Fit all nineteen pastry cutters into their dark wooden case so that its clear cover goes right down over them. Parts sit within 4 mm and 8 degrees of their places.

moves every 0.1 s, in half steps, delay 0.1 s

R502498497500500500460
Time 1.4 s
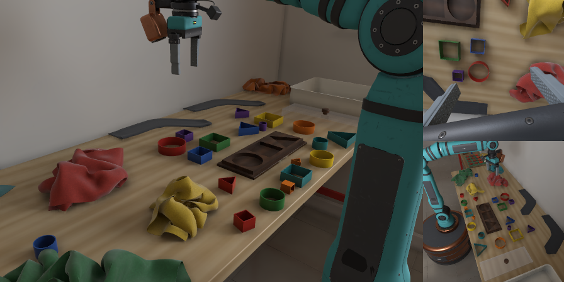C522 R486542475500600500468500405110

R511508493499502497460
R530522486499504495460
R556544473497508489460
R581564463495510485500
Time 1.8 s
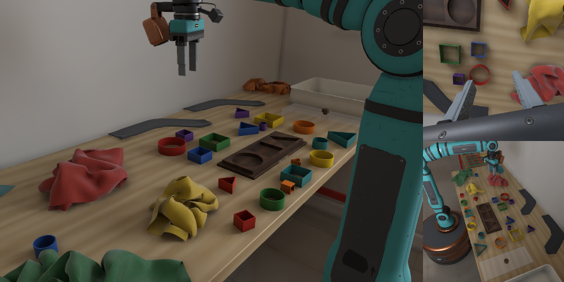C522 R490546473503600499466500406037

R595578455493512481500
R602584452492512479500
R602586452490514478500
R604586453490514478500
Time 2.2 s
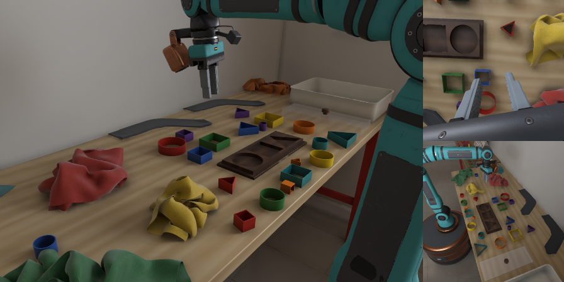C522 R508561466515599493459500409036

R604586453489514479500
R604584453489514479500
R604584453489514479500
R601584454489512479500
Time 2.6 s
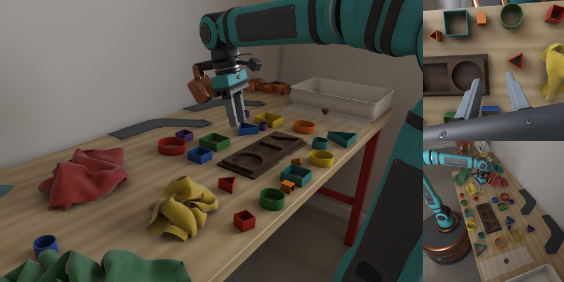C522 R526577458526595485451499413036

R602584452489512479500
R601584454488512481500
R597580456490512482500
R587572462491512485500
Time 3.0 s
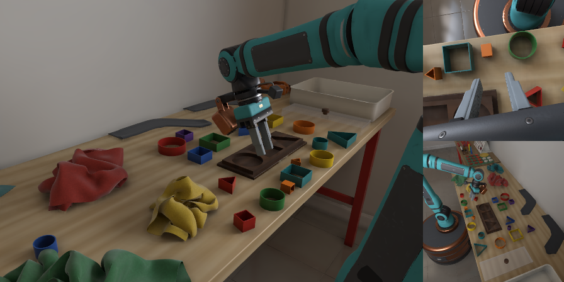C522 R544592450535590476444499417036

R570556470492510486500
R551540477495506490500
R532524487497504493500
hold
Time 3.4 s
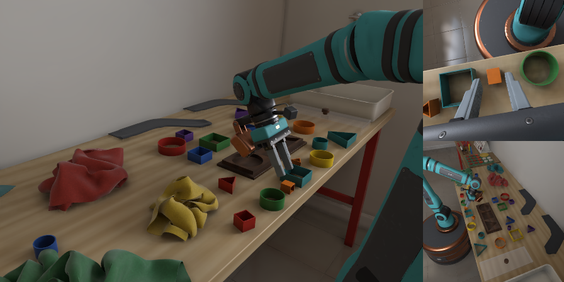C522 R554601445540587470440500420036

hold
R501498498
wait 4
R503496499
hold
hold
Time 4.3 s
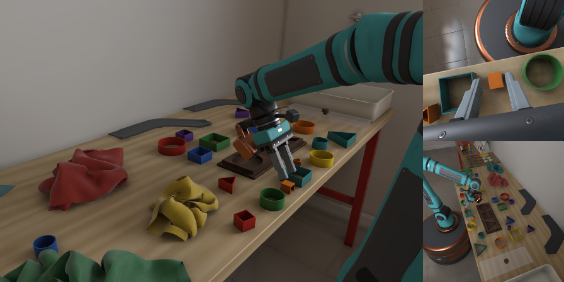C522 R554601445540587470440500420036

R501498498
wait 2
R499512497500502500500
R499524497499504502497
R498532499497504501500
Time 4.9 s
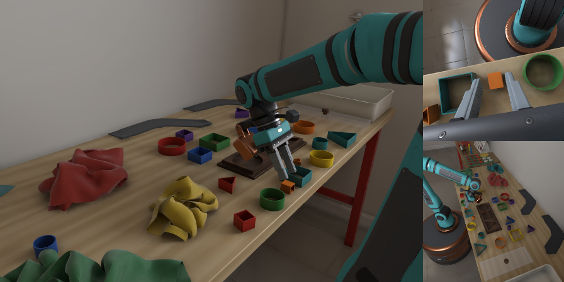C522 R554603445540587470439500421033

R500532500499502502497
R501526498500502500500
R501518498500500500497
R501512498
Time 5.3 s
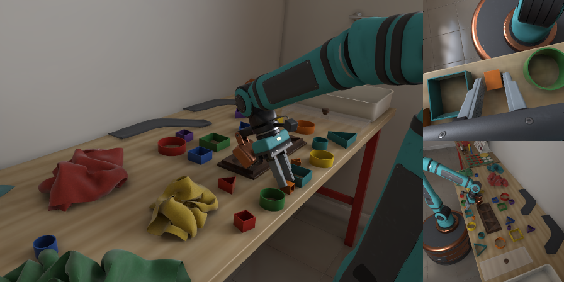C522 R554608445539586468438499422027

R500508500500500500497
hold
R503500499502500501497
hold
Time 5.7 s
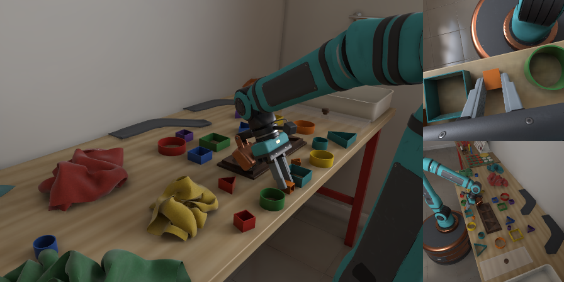C522 R554609445539586468438499422024

R502496497
R501482498
R500464500
R501444510506500506500
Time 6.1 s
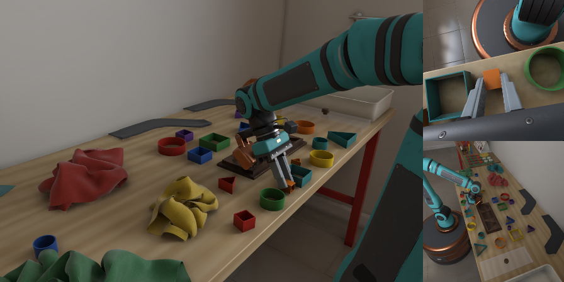C522 R554607445539587469438499421024

R499436521512500515500
R497448536519500523500
R495470546525500532500
R495488553527500536500
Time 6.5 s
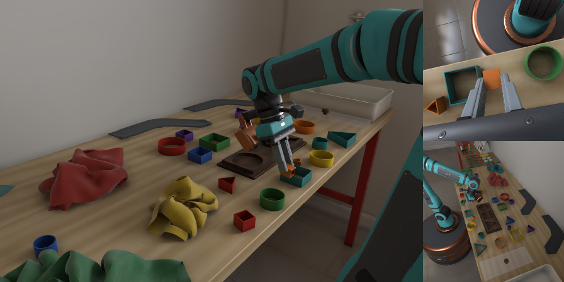C522 R553598450528593478438500421024

R496494556531500538500
R496496556531500538500
R495498558531500538500
R495500558531500538500
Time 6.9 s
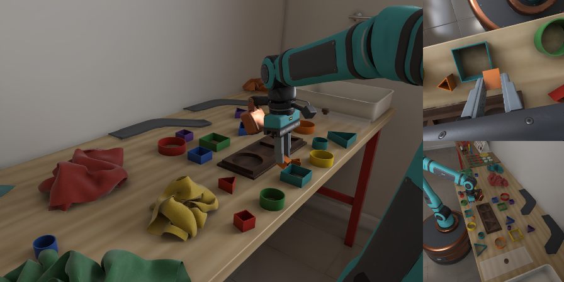C522 R552598460505600495438499421024

R495500558531500538500
R494500555531500538500
R494500555533500539500
R494502555532500540500
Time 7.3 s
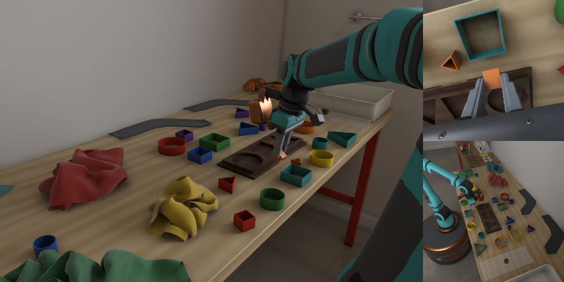C522 R551598471482598513438499421024

R496504556530500539500
R495506558531500538500
R495504558531502538500
R496504556531502538500
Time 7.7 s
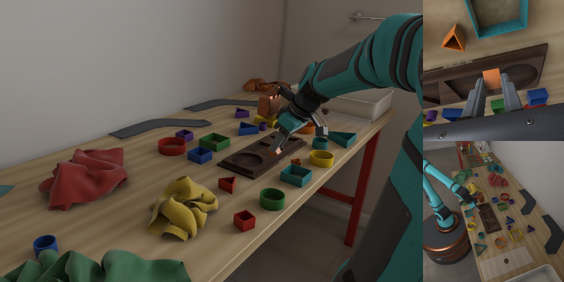C522 R550599481460587530439499421024

R496504556531500538500
R495504558531500538500
R494506555531500538500
R496504552527502536500
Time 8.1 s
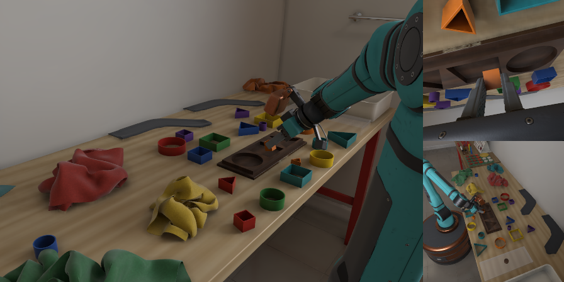C522 R548600491442569544439499421024

R498506546525502532500
R498506534520500524500
R500510523515500518500
R500506512
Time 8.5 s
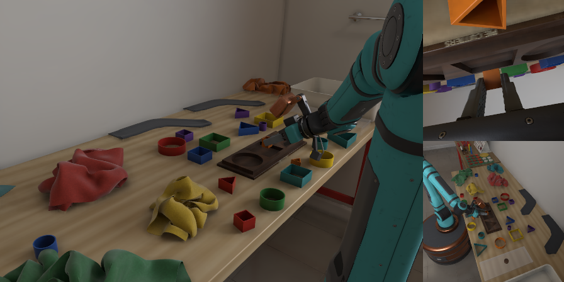C522 R548601498433552552439500421024

hold
hold
hold
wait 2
R499502497499502497500
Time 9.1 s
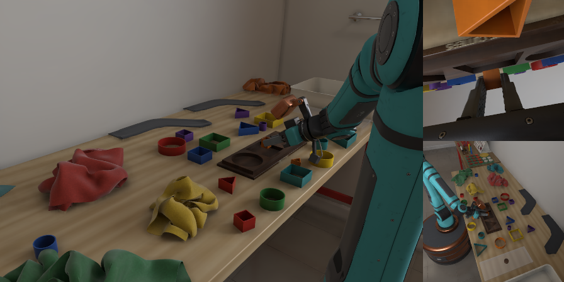C522 R548602499432550553439499421024

R497508498496502495500
R498518496
R499524497
R501524498
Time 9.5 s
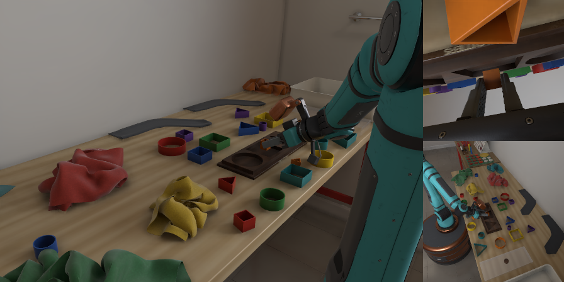C522 R547605499433553553438499422024

R501516498
R501508498
hold
hold
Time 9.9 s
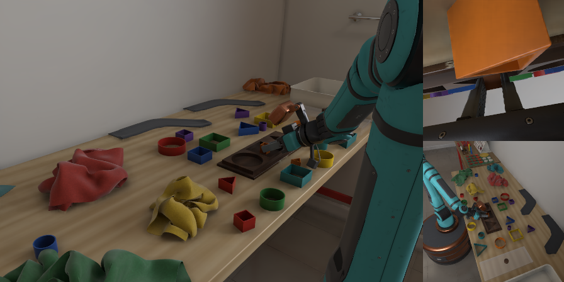C522 R547607499433552553438499422024

R501500498500500500509
hold
hold
hold
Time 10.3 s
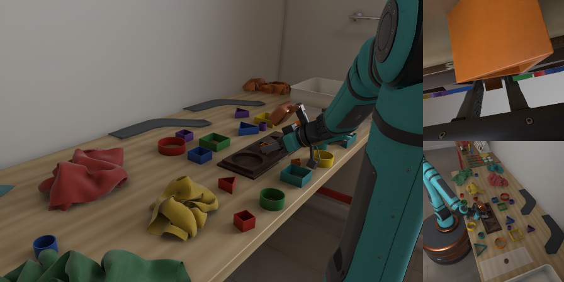C522 R547607499433553553438499422033

hold
R502496497
R502494497
R501486498
R501478498
R501464498
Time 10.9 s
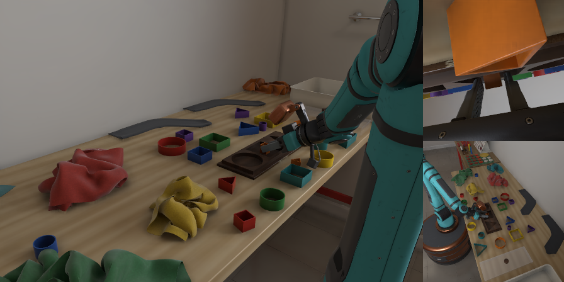C522 R547605499433553553438499422033

R500456493498502499500
R495458474494504494500
R488468446489506487500
R478476409483508478500
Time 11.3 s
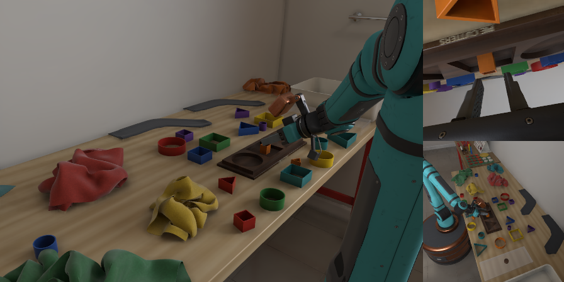C522 R546599495436557552436499423033

R472482382477510472513
R468484368474512470500
R470488365472514469500
R469492366471514471500
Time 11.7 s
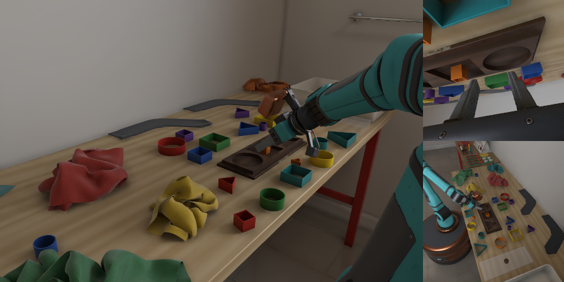C522 R540597473451574546431499428046

R470494369470514472500
R472496377472512473500
R475498384471512475500
R476500389472510476500
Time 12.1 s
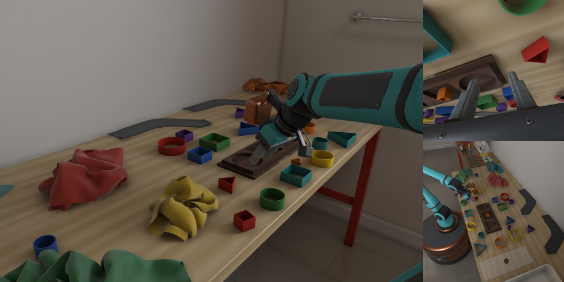C522 R535596451468588536425500434046

R474504393471510478500
R474506393473510479500
R473508394470510479500
R474508393470510479500
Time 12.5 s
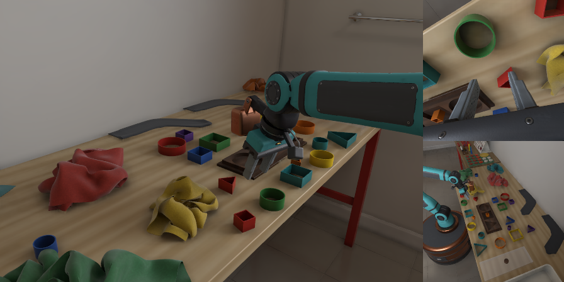C522 R530597432483596523421501439046

R474510393469510481500
R473514394469510481500
R474516400471510482500
R479518419476508485500
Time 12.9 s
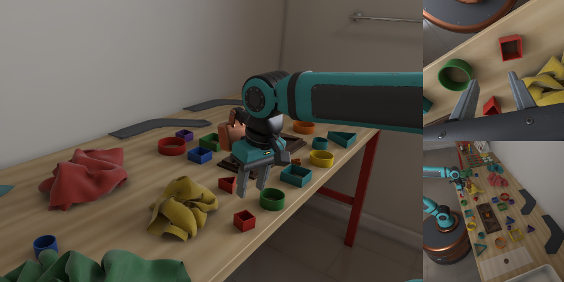C522 R526599413496600508417501444046

R483514443482506491500
R491510469
hold
R499500497496500500500
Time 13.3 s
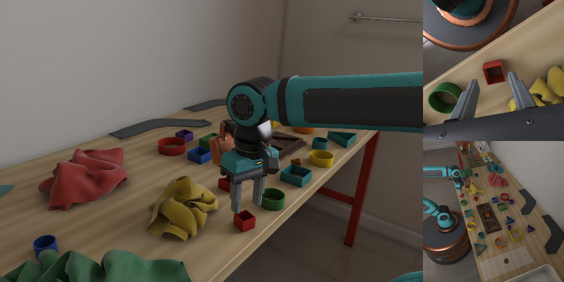C522 R524601406500600501416500446046

hold
hold
R498512499500498500500
R497526501500496500497
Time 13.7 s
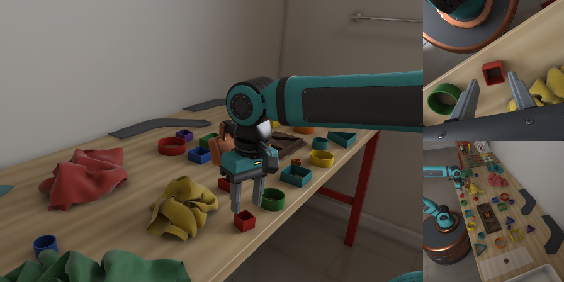C522 R524601406500600500416500446046

R499536502
R499534502499498502497
R500528500
R500520500500500500497
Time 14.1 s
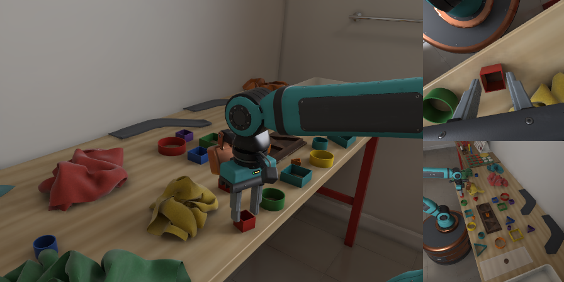C522 R524608406500600500417499445040

R502514501
R502508501500500500497
R500504500
R500500500500500500497
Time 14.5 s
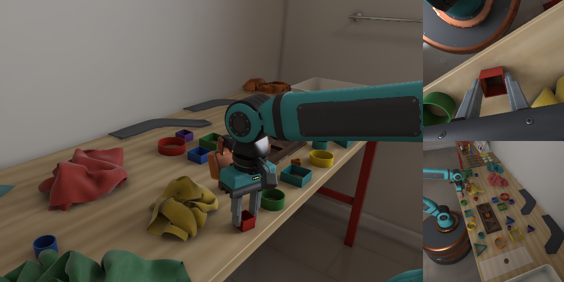C522 R524610406500600500417500445034

hold
R500496500
R500484500
R501468505
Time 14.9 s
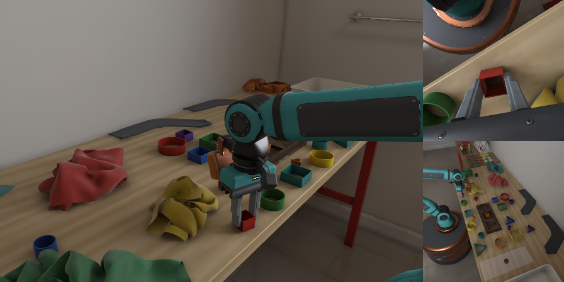C522 R524609406500600500417500445034

R505450522500498500500
R511442544500496500500
R518454574500494500500
R523474596500492500500
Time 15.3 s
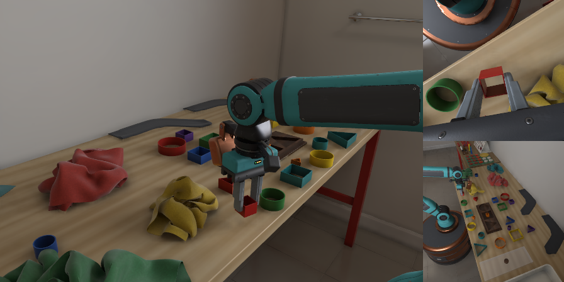C522 R525600413500600500418499443034

R527488613500490500500
R530494619501488498500
R531494625501488498500
R531494625501486498500
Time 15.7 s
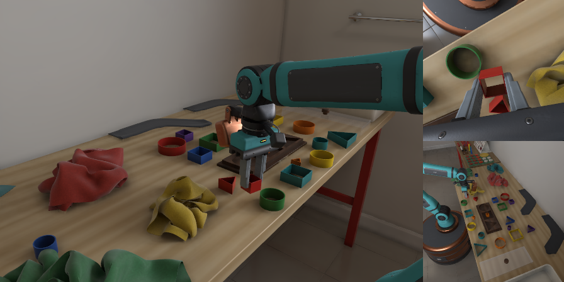C522 R530598433499600499422499438034

R531492625501488498500
R533492626501488498500
R533492626503488499500
R533494626503488499500
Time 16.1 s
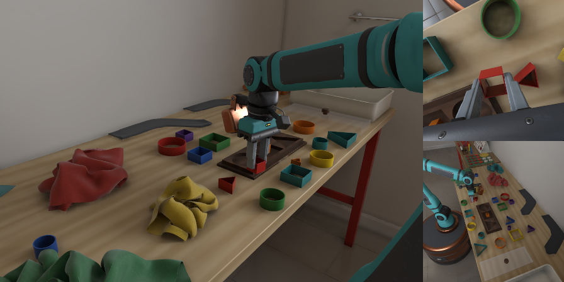C522 R535597455499600499427499432034

R533496623503488499500
R533496623501488498500
R531498625501486498500
R531500625501486498500
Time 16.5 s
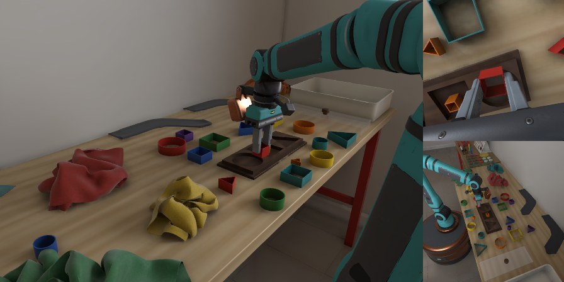C522 R541596477500600499432499427034

R529502614503488499500
R527504598503490499500
R520506575
R514508553501494498500
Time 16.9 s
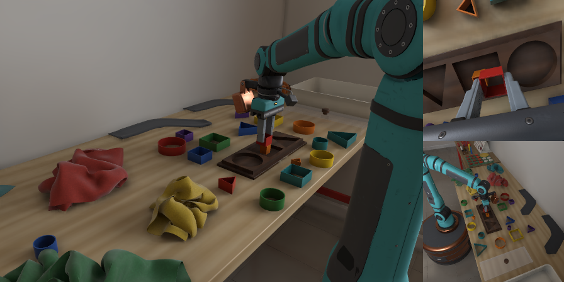C522 R545597496500600499437499423034

R507506530
hold
hold
hold
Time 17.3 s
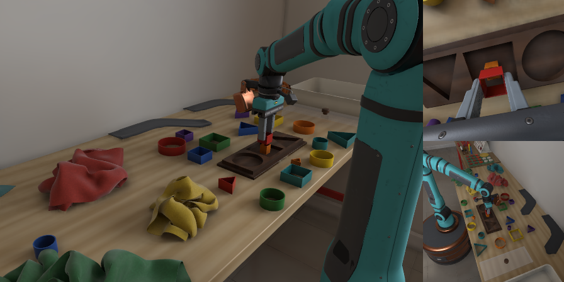C522 R546598500500600500438500422034

R504500500
R507506500
R507514500
R504524498
R501532498
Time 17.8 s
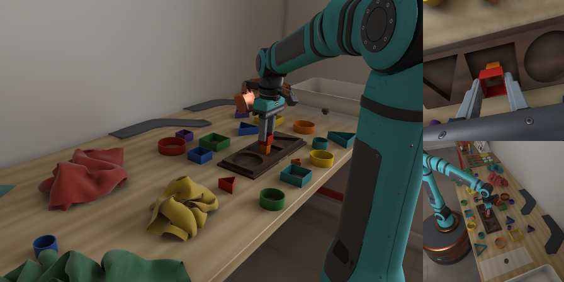C522 R547600500500600500438500422034

R499538497
R499532497
R501522498
R501510498
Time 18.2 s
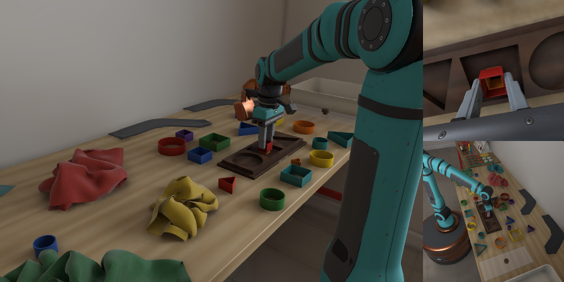C522 R547607500500600499438500422034

hold
hold
R500496496
R501494494
R502492492
